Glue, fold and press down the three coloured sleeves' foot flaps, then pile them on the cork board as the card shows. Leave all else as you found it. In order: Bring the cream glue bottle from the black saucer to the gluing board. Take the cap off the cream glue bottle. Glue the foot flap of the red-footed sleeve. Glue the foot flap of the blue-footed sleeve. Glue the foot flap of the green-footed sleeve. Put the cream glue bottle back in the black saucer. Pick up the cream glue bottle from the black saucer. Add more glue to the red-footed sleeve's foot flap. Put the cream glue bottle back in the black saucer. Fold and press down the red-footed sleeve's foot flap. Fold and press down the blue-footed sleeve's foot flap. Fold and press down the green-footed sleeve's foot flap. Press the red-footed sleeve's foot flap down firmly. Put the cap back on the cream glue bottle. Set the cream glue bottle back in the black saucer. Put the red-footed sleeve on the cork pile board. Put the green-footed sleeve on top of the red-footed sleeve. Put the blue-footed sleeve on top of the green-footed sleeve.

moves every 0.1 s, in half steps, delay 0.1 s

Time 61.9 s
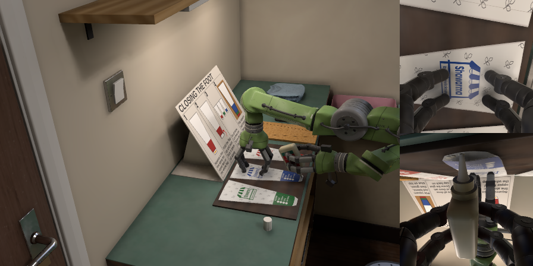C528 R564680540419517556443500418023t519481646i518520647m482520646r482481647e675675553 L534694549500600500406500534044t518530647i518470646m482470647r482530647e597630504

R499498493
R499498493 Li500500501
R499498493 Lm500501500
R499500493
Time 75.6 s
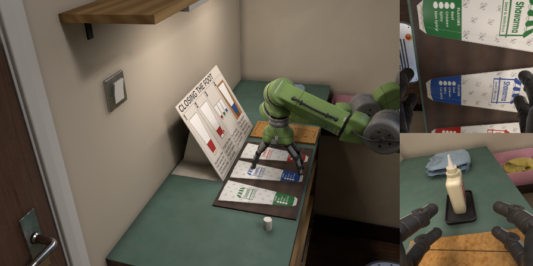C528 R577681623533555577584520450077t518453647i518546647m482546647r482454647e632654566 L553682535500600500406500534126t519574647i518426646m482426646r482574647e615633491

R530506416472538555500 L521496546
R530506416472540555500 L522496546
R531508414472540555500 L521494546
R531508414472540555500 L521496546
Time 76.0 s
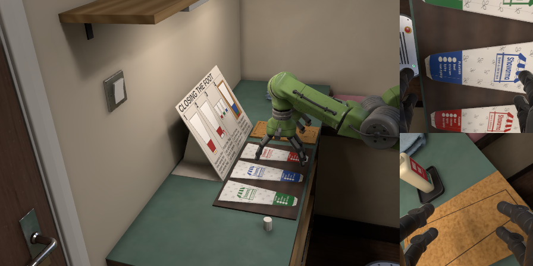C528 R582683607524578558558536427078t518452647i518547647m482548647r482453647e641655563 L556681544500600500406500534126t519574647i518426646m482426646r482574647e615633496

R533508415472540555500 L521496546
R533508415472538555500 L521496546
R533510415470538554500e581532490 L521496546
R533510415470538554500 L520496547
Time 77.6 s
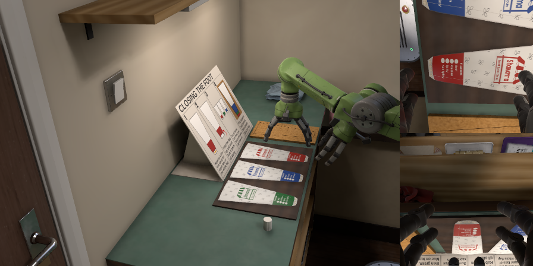C528 R597689559453586517466500406078t518452647i518547647m482548647r482453647e693673562 L567679570500600500406500534126t519574647i518426646m482426646r482574647e614630511

Rt500525505i500495504m500490505r500510505
Rt500548503i500480507m500476508r500524508
Rt500565492i500471508m500468507r500532507
Rt500565478i500470505m500470504r500530504
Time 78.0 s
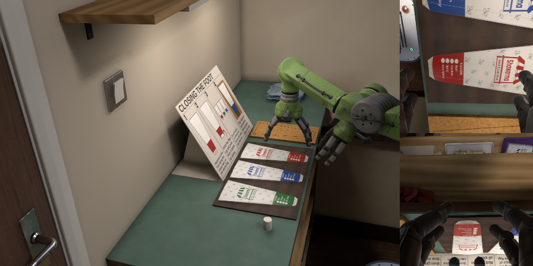C528 R597689559453586517466500406018t518499651i518533655m482530655r482470655e693673562 L567679570500600500406500534126t519574647i518426646m482426646r482574647e614630511

Rt500541481i500479501
Ri500486499m500488499r500511499
Rt500509493i500488499m500494498r500504499
Rt495503496i500474490m500493492r500507492
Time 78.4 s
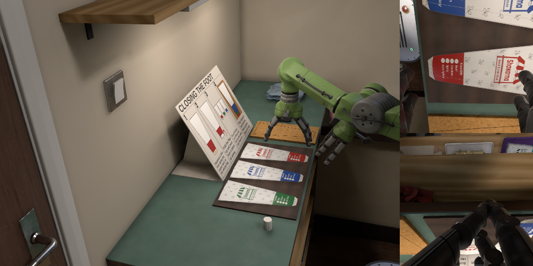C528 R597689559453586517466500406000t518523644i518533658m482509655r482490656e693673562 L567679570500600500406500534126t519574647i518426646m482426646r482574647e614630511

Rt488490501i500475475m500496477r500505475
Rt486484501i500478458m500501461r500502460
Rt487479502i500486460m500505460r500496460
Rt494486501i500495472m500505477r500495474
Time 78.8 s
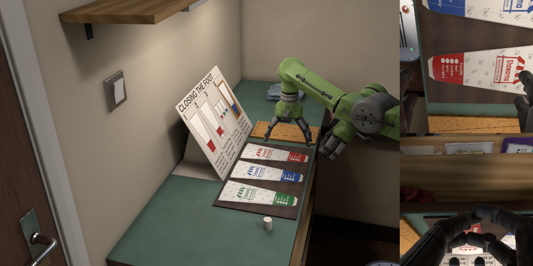C528 R597689559453586517466500406000t503506646i518508621m482507620r482493620e693673562 L567679570500600500406500534126t519574647i518426646m482426646r482574647e614630511

Rt497492500i500504488m500504490
Rt499498499i500503495m500502497r500497497
Rt499500500i500502497m500501497
Rt500497501i500502503m500502502r500499503
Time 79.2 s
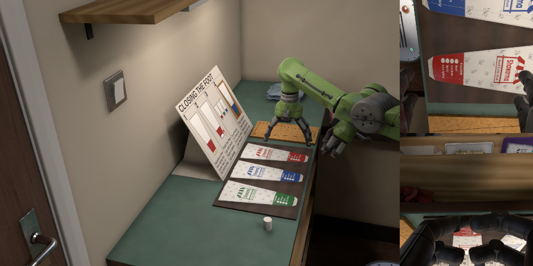C528 R597689559453586517466500406000t500499646i518512609m482511609r482489609e693673562 L567679570500600500406500534126t519574647i518426646m482426646r482574647e614630511

Rt504480506i500510520m500510520r500490520
Rt510457507i500533536m500534536r500467536
Rt514442502i500549532m500550533r500450533
Rt512454497i500551516m500552517r500448517
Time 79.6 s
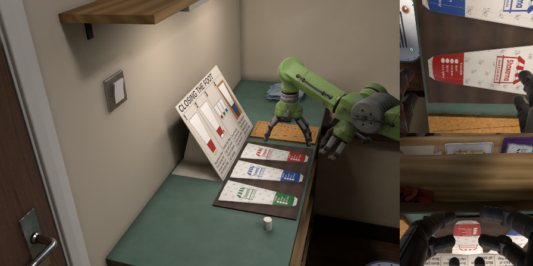C528 R597689559453586517466500406086t512448653i518551647m482551647r482450647e693673562 L567679570500600500406500534126t519574647i518426646m482426646r482574647e614630511

Rt507468493
Rt505485495r500485498
Ri500504499m500504499
hold
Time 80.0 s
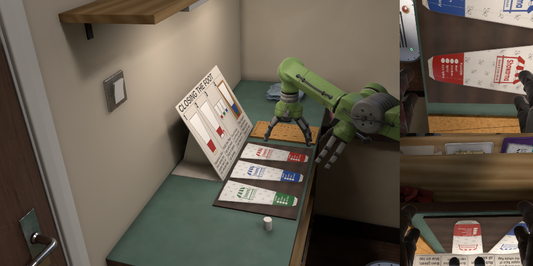C528 R597689559453586517466500406126t518427647i518573647m482574647r482426647e693673562 L567679570500600500406500534126t519574647i518426646m482426646r482574647e614630511

R504488497t501505500i500495500m500495500r500505500 L497498489t500495500i500507500m500506500r500495500
R511468497t500511500i500489500m500489500r500511500 L487498477t500489500i500512500m500512500r500489500
R508460511504494489500t500512500i500488500m500489500r500512500 L476500460t500489500i500512500m500512500r500489500
R493468537514482471500t500509499i500489499m500490499r500511499 L467500443t500491500i500512500m500511500r500489500
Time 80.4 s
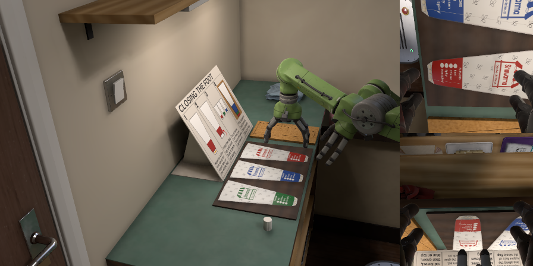C528 R598684560455588518468502405110t518437647i518563647m482564647r482436647e689672561 L564679566500600500406500534110t519564647i518437647m482437647r482564647e614630508

R478480561521472457500t500506500i500489500m500490500r500511500 L462500436t500494500i500512500m500512500r500489500
R469490574523466449500t500505500i500489500m500489500r500511500 L459502434t500495500i500512500m500512500r500489500
R468494580524466447500t500505500i500488500m500489500r500512500 L459502434t500495499i500512500m500512500r500489499
R468494583527466446500t500506500i500488500m500489500r500512500 L460500435t500493499i500512500m500512500r500489499
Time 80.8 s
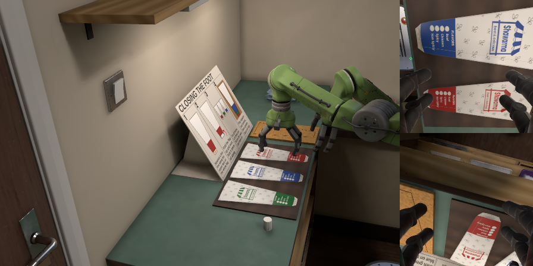C528 R593682576484595525496525403089t518444647i518550647m482551647r482450647e670661560 L554680551500600501406500534089t519556647i518451647m482450647r482551647e612631501

R470494584527464446500t500508500i500488500m500489500r500512500 L463498434t500492500i500512500m500512500r500489500
R471494582526464448500t500508500i500488500m500489500r500512500e456464506 L463500434t500491500i500512500m500512500r500488500e488490473
R471496582528464449500t500509500i500495500m500489500r500505500 L465500442t500491500i500512500m500512500r500488500
R468498580528464445500t500509500i500495500m500495500r500505500 L472500455t500491500i500505500m500505500r500489500
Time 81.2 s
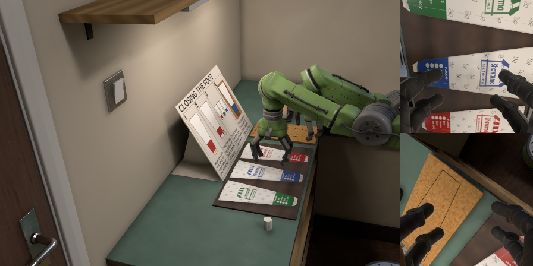C528 R586681597516588545540536416065t518456647i518537647m482537647r482463647e653648562 L545680537500600501406500534061t518544647i518467647m482466647r482535646e609630495

R469498581527464446500t500509500i500496500m500495500r500504500 L484502471t500491500i500505500m500505500r500495500
R471498582528464449500t500510500 L495498488t500488500m500503500r500496500
R471498582528464449500t500503499i500494499m500492499r500506499 Lt500498500i500504500m500504500r500497500
R472498580528462449500t500501500i500499500m500499500r500501500 Lt500496499i500510498m500511498r500490498
